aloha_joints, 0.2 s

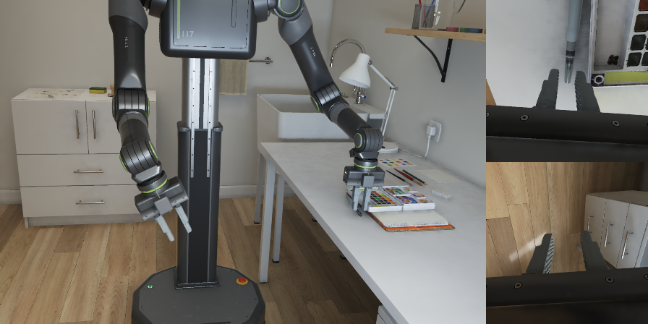R joints 27 1 58 27 -84 -2, 538 -109 73, -4 42 -91, -8 90 42, 34. L joints -7 31 85 31 -78 -11, 337 450 32, 0 0 -100, 11 99 0, 20. Torso joints 857. Camera 1510 -163 562, -93 19 -31, 19 98 5
[-0.128, 0.540, 1.478, 0.546, -1.363, -0.195, 0.19, 0.469, 0.010, 1.013, 0.476, -1.474, -0.030, 0.31, 0.857]

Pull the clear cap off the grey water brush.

[-0.117, 0.520, 1.428, 0.530, -1.329, -0.216, 0.19, 0.468, 0.010, 1.015, 0.476, -1.473, -0.031, 0.31, 0.857]
